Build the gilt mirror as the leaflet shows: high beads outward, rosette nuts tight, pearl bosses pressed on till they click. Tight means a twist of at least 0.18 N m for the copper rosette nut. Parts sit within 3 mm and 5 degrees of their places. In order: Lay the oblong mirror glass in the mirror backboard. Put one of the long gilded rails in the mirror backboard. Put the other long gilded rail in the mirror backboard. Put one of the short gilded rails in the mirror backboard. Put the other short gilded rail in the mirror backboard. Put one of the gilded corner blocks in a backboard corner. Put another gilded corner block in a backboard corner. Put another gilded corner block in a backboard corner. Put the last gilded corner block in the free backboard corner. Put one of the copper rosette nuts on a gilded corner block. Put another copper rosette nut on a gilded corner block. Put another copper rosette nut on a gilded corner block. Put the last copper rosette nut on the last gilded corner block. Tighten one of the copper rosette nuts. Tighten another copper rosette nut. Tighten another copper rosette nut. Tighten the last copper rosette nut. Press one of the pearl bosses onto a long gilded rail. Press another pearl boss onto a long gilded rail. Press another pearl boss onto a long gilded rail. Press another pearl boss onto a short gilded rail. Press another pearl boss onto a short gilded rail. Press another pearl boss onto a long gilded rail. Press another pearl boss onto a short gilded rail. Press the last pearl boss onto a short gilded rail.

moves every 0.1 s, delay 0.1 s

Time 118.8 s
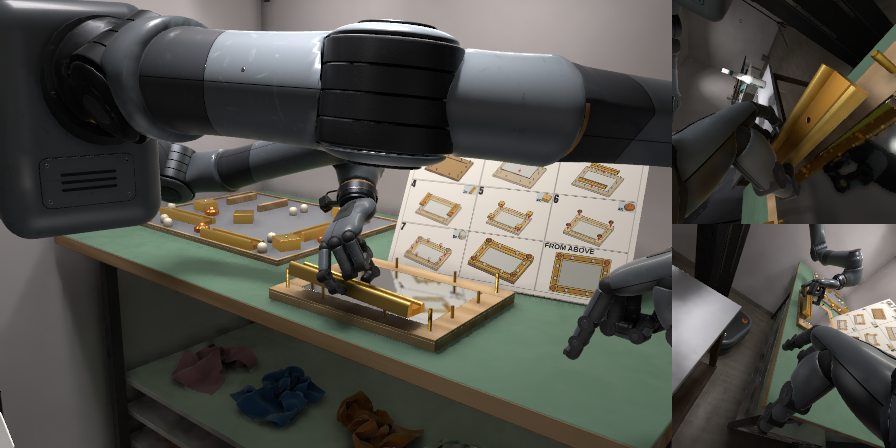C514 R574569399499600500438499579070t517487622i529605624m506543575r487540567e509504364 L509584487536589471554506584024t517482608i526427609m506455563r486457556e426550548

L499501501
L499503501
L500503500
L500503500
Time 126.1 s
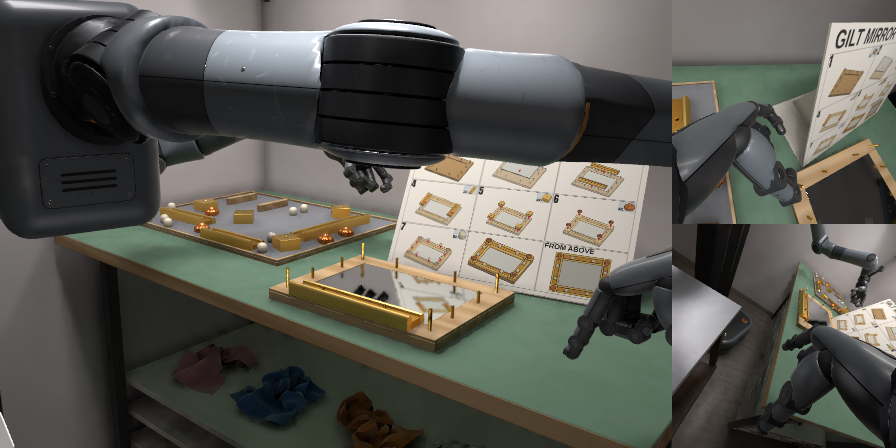C514 R574569399499600500438499579070t517487622i529605624m506543575r487540567e509504364 L518560572526562426436454439034t517488610i527420612m506456575r487460567e406543563

L514501508491476495500
L513501506492478495500
L508500504496486497500
hold
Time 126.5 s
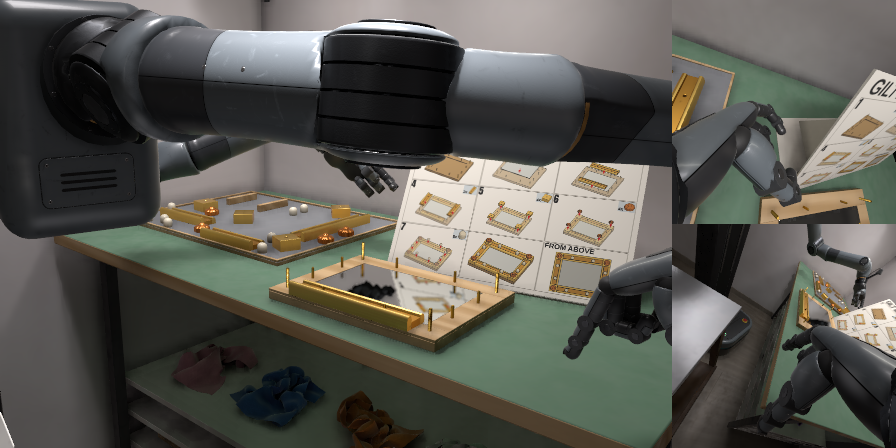C514 R574569399499600500438499579070t517487622i529605624m506543575r487540567e509504364 L525560575555550432455449426034t517488610i527420612m506456575r487460567e404550559

hold
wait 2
Lt500501503i500497504
Lt500508509i501489510
Lt500517512i502481512
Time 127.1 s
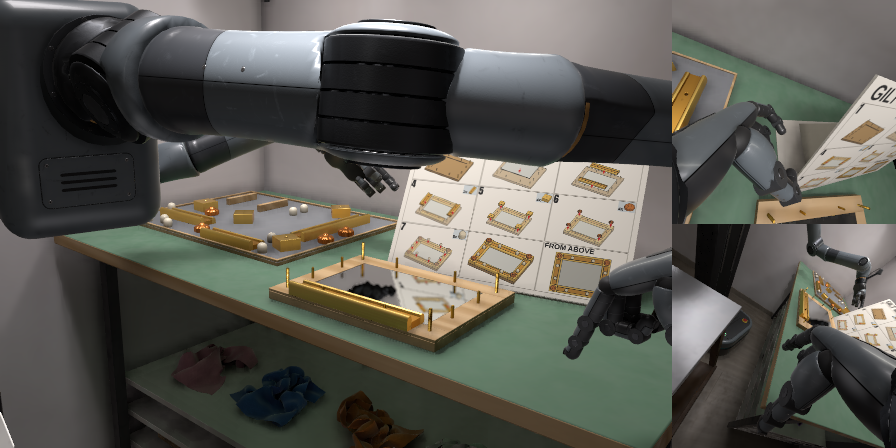C514 R574569399499600500438499579070t517487622i529605624m506543575r487540567e509504364 L525560575556549433456450426036t517489612i527418615m506456575r487460567e404550558

Lt500520508i501483507
Lt500516502
Li500495499
hold
hold
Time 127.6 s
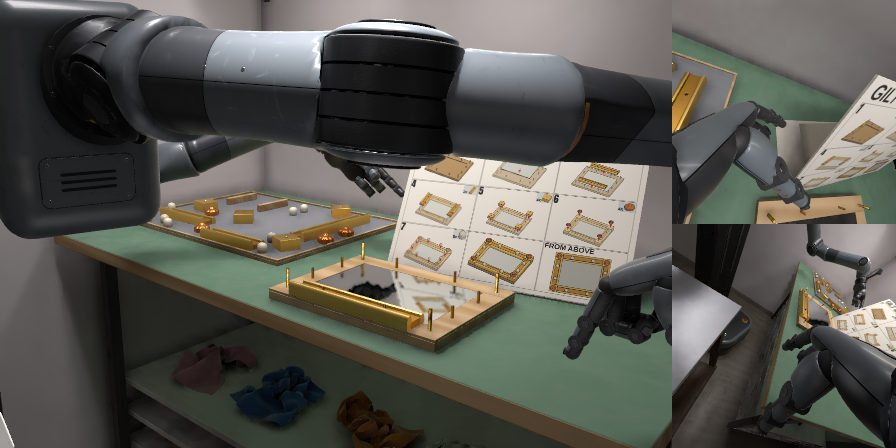C514 R574569399499600500438499579070t517487622i529605624m506543575r487540567e509504364 L525560575556550433456450426070t517512622i529396624m506456575r487460567e404550558

L506500495t500498501i499507501
L513500490t500492501i499513501
L517499487t500488502i498515501
L517499486t500487501i499512500
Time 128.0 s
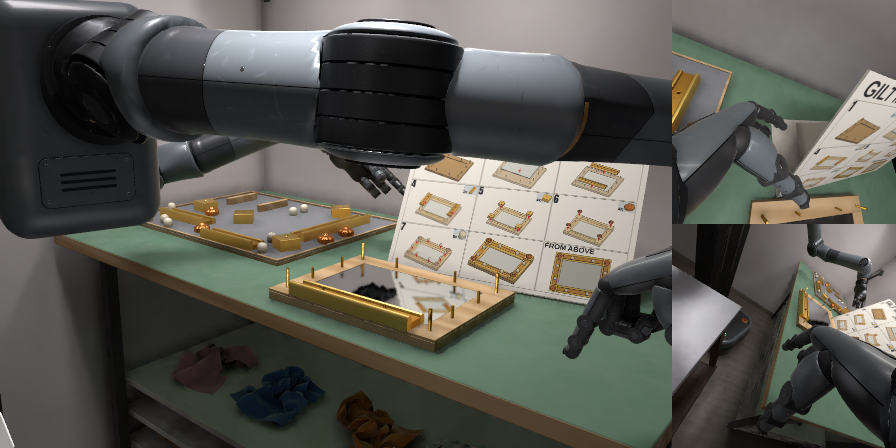C514 R574569399500600500438499579070t517487622i529605624m506543575r487540567e509504364 L529560573556550433456450426061t517509623i528406625m506456575r487460567e407550558

L516499487501499500500i499512500
L516498487i499512500
L515499488t500496499i499510500
L513500490501500500500t500491500i500505500
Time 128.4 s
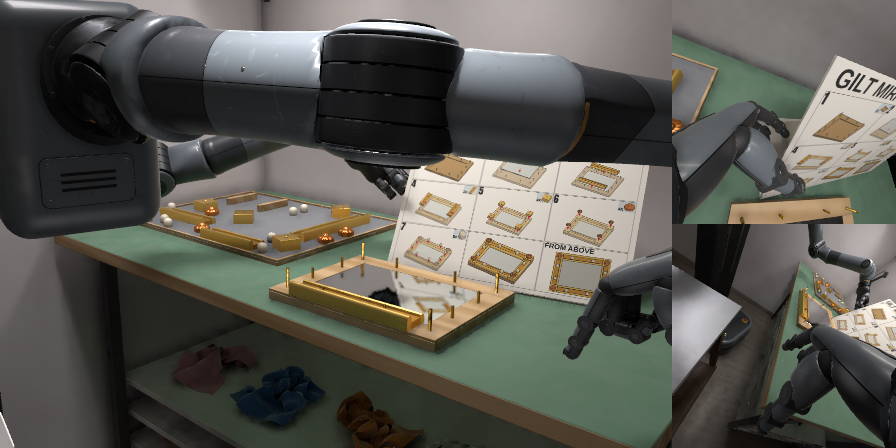C514 R574569399500600500438499579070t517487622i529605624m506543575r487540567e509504364 L536560567556550434456450425042t517497624i526422625m506456575r487460567e413550556

L507500494t500490500i500503500
Lt500491500
L500499500t500492500
Lt500497500i499507499r500500499
